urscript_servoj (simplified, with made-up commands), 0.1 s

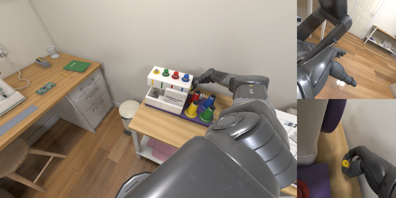R joints 29 73 -56 43 133 -32 -54, 383 -708 775, 0 0 -100, 99 -13 0, 19, tips 16 31 123, 24 66 125, 6 65 125, -10 40 64, -21 39 57. L joints -2 18 -26 31 41 -94 -107, -83 334 540, -77 44 -47, 51 86 -3, 96, tips 15 12 123, 21 -106 124, 4 -106 125, -13 -107 122, -28 -104 102. Torso joints 331. Base. Head -37 49. Camera 59 -50 1419, 51 -40 -76, -61 -80 1
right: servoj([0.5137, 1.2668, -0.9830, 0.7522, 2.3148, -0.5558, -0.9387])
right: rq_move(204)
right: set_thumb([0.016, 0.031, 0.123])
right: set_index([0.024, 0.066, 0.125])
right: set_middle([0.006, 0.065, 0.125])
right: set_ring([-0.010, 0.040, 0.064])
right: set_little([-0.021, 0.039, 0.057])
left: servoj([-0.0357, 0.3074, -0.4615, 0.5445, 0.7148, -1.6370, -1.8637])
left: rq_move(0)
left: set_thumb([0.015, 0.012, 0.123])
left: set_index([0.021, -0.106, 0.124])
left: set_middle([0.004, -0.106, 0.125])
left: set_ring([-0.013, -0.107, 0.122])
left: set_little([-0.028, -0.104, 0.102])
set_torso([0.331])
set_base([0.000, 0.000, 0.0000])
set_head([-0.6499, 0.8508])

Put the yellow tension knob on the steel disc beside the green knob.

right: servoj([0.5273, 1.2973, -0.9851, 0.7811, 2.2982, -0.5842, -0.9201])
right: rq_move(244)
right: set_thumb([0.018, 0.055, 0.114])
right: set_index([0.022, 0.051, 0.120])
right: set_middle([0.005, 0.052, 0.120])
right: set_ring([-0.010, 0.040, 0.061])
right: set_little([-0.020, 0.040, 0.054])
set_base([0.000, 0.000, -0.0002])
